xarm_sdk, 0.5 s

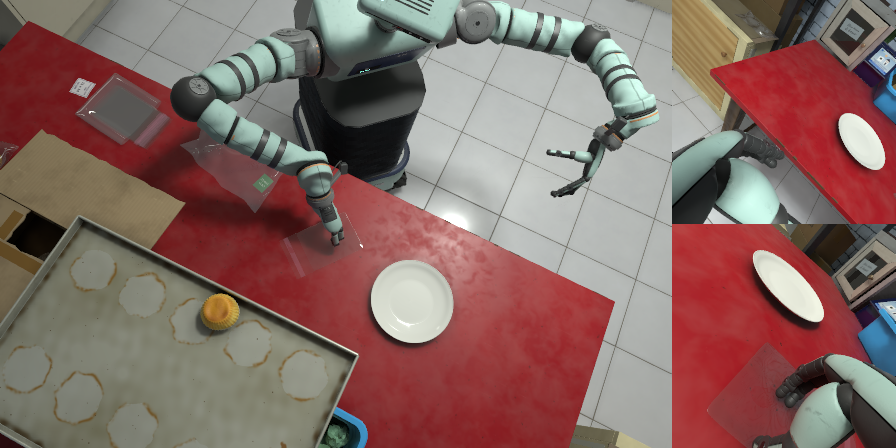R 531 -255 14, -6 0 -100, 99 9 -6, 40, tips 13 13 104, 18 66 105, 3 66 105. L 604 253 171, -23 -90 -37, -83 -2 56, 81, tips 13 10 103, 18 -89 104, 3 -90 105. Camera 881 -386 1141, -30 12 -95, 30 95 2
right.set_servo_cartesian([531.1, -255.0, 13.8, -176.5, -0.3, 94.9])
right.set_gripper_position(425)
right.move_thumb(12.9, 13.1, 104.0)
right.move_index(17.8, 66.0, 105.2)
right.move_middle(3.5, 66.0, 105.0)
left.set_servo_cartesian([604.0, 252.7, 171.3, 123.5, -47.5, -40.5])
left.set_gripper_position(850)
left.move_thumb(12.8, 10.3, 103.3)
left.move_index(17.8, -89.0, 104.3)
left.move_middle(3.4, -89.5, 105.2)

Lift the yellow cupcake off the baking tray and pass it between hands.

right.set_servo_cartesian([543.7, -287.8, 98.6, -178.7, 6.9, 100.6])
right.set_gripper_position(850)
right.move_thumb(12.8, -10.9, 102.9)
right.move_index(17.9, 86.1, 105.4)
right.move_middle(3.4, 90.0, 105.0)
left.set_servo_cartesian([604.4, 252.2, 171.2, 123.5, -47.5, -40.5])
left.move_thumb(12.7, 10.3, 103.3)
